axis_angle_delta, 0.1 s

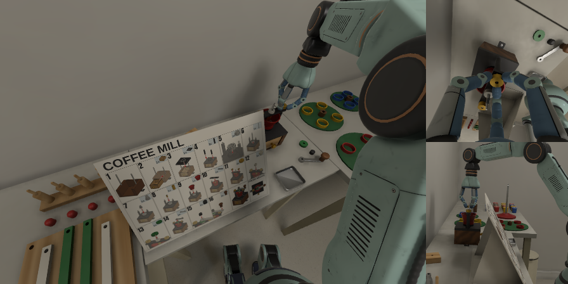R 519 -54 175, -5 12 -99, -96 -27 2, 21, tips 0 -19 147, 15 10 146, -17 9 146. Camera 52 209 557, 61 0 -79, -1 -100 0

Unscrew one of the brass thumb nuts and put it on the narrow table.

position: 0.0 0.0 0.0; rotation: 0.06 -0.11 0.99 26.2; gripper: 0.5; thumb: 0.0 1.0 -0.4; index: -1.0 -0.7 -0.6; middle: 1.3 -0.7 -0.6
